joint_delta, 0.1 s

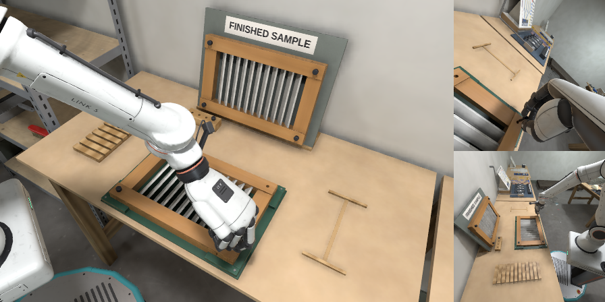R joints 19 17 119 -68 41 79, 539 -270 98, -10 -3 -99, 42 -91 -2, 4, tips 21 54 176, 34 79 178, 9 78 178, -14 61 79, -31 59 72. Torso joints 533. Base. Camera 335 -557 736, 40 57 -71, 82 -58 0

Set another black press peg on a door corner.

R514511483561492438496t502516495i498491497m500494497r500500500l501500500 B500500500
